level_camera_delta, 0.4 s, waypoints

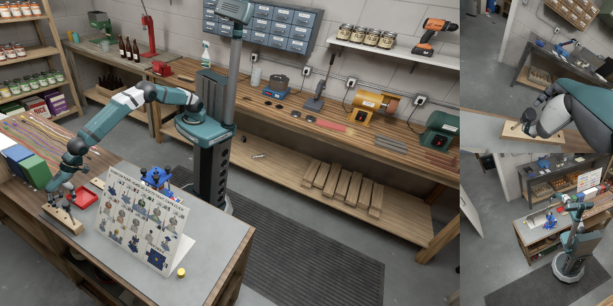R -589 818 654, 12 98 -15, -78 0 -62, 25, tips 15 19 125, 15 75 126, 6 44 74. Base. Camera 1008, 6 61 79, 100 -9 0

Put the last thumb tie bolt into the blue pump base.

R502508499500500500500t500500500i500500500m500500500
